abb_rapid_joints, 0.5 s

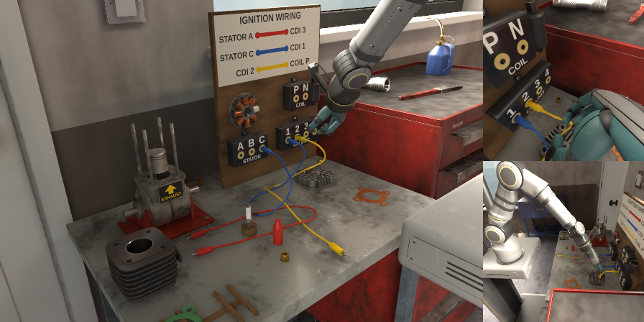R joints 0 26 1 117 -70 17 166, 545 -27 126, 55 37 -75, 11 -92 -37, 10, tips 14 23 90, 15 56 92, 6 36 62. Torso joints 585. Base. Camera -74 629 440, 75 -53 -39, -59 -81 -5
MoveAbsJ [0.2,25.8,0.6,116.9,-69.7,16.6,166.1], vmax, fine, tool0;
g_MoveTo 10.1;
Set_thumb [14.5,23.3,90.2];
Set_index [14.6,55.7,91.6];
Set_middle [5.5,36.3,62.0];
Set_torso [584.9];
Set_base [0.0,0.0,0.0];

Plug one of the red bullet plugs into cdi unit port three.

MoveAbsJ [-50.6,33.8,-48.6,124.0,-65.9,-3.7,174.8], vmax, fine, tool0;
g_MoveTo 9.9;
Set_thumb [14.6,22.8,90.2];
Set_index [14.8,55.6,91.7];
Set_middle [5.5,36.2,62.0];
